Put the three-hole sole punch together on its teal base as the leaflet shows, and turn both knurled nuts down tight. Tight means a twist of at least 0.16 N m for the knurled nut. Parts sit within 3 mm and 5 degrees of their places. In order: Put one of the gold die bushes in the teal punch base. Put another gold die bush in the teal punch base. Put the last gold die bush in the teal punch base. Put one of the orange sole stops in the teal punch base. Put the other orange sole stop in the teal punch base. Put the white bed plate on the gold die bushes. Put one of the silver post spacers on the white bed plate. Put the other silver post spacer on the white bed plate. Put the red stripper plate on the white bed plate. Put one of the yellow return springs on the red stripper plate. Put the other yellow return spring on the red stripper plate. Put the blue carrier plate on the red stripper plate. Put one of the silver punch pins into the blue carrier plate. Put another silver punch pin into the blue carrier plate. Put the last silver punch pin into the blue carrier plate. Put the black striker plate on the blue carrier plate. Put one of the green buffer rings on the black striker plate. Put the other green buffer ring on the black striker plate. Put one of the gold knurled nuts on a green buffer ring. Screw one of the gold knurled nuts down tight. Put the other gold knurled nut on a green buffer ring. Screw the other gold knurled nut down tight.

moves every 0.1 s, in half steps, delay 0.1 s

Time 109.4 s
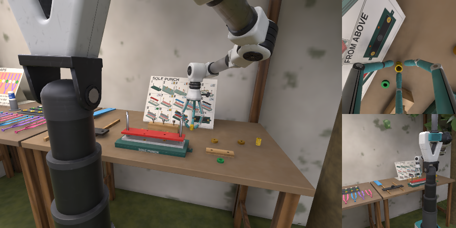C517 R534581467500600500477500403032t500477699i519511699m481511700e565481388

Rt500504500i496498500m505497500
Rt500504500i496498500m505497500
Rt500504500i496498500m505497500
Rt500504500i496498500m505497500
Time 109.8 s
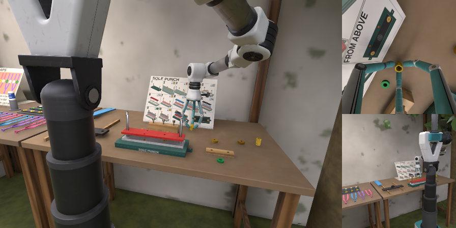C517 R534581467500600500477500403022t500482699i516509699m486508700e565481388

Rt500504500i496498500m505497500
Rt500500501i496498500m501500499
Rt500504499i494497498m507496497
Rt500510496i488493495m513492494
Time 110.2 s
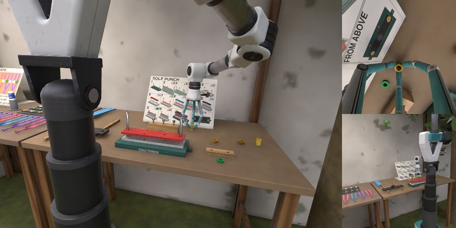C517 R534581467500600500477500403017t500483700i513508700m488507700e565481388

Rt500513495i486492494m515491494
Rt500511496
hold
Ri488491494m514490494
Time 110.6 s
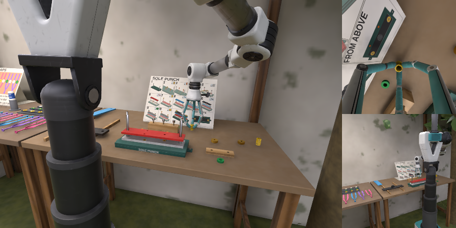C517 R534581467500600500477500403014t500485699i512507699m490506699e565481388

hold
hold
R495476497
R490454494
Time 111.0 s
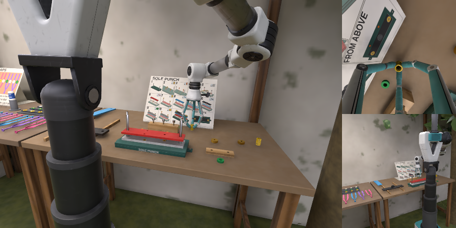C517 R534581467500600500477500403014t500485699i512507699m490506699e565481388

R469424482
R444408469
R414406452m513490494
R393414441
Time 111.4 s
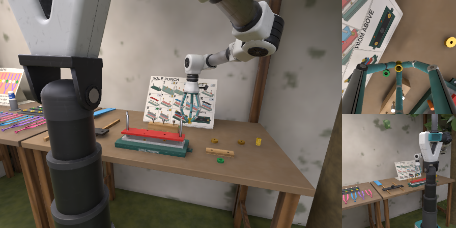C517 R528569464500600500477500403014t500485699i512507699m490506699e568477387

R380426432t500513496i486491495m514489494
R375436429i485491494m515489493
R370442428
R368446427i485490494
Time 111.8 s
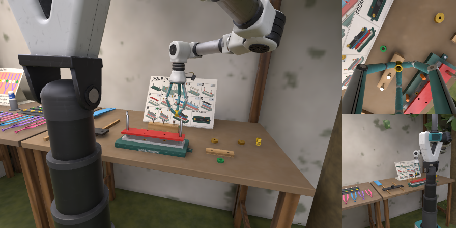C517 R509557453501600500477501403014t500485699i512507699m490506699e568474388

R367446426e472500539
R368448427e465500547
R368448427
R368450427
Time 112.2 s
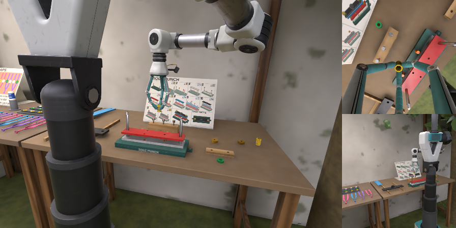C517 R487548441500600500477501403014t500485699i512507699m490506699e564475394

R373452428
R380458432499498502500t500513495i486490494m514488493
R396470440
R413482451
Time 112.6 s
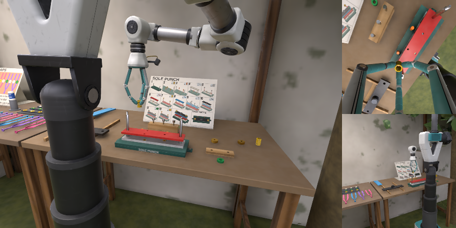C517 R466541430500600500478500403014t500485699i512507699m490505699e553476405

R441500467
R465514480
R483514489
R493508496
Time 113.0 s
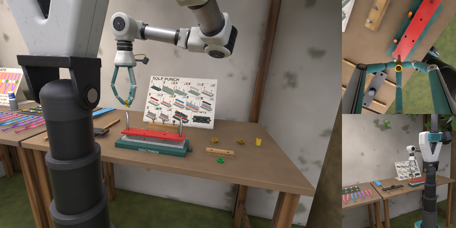C517 R457541424500600500478500402014t500485698i512507699m490505699e544479410

R497502498
hold
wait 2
R498500499
R498506496
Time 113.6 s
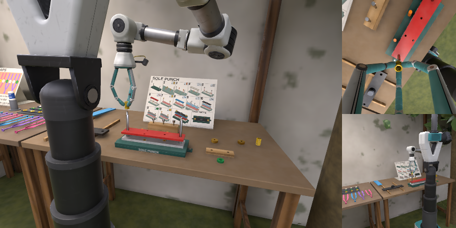C517 R457542424500600500478500402014t500484698i512506699m490505699e544480410

R498510496
R498512496
R498512499
R498514499i486489494m514488494
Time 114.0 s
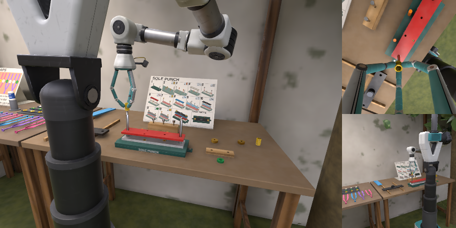C517 R457544424500600500478500402014t500484698i512506699m490505699e544481410

R498514499
R497514498
R496512500
R497512501
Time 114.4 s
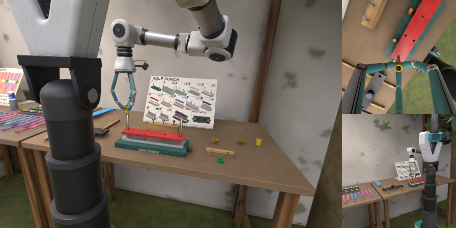C517 R457547424500600500478500402014t500484698i512506699m490505699e544482409

R498512499501500498500
R498514499
R497512498
Ri486490494m513487494
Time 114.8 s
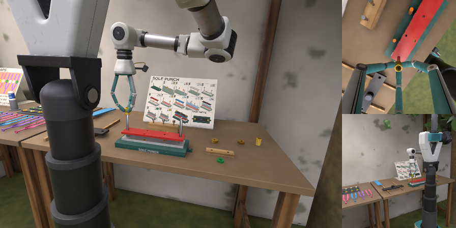C517 R457549424500600500478500402014t500484698i512506699m490505699e544483409

hold
hold
hold
R498518499
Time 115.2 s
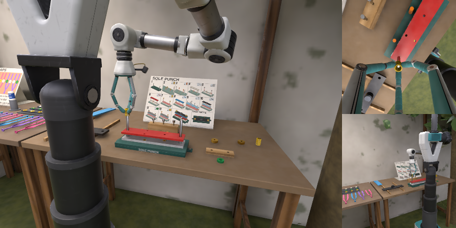C517 R457550424500600500478500402014t500484698i512506699m490505699e543483409

R498540499
R499564497
R498574499
R498570499
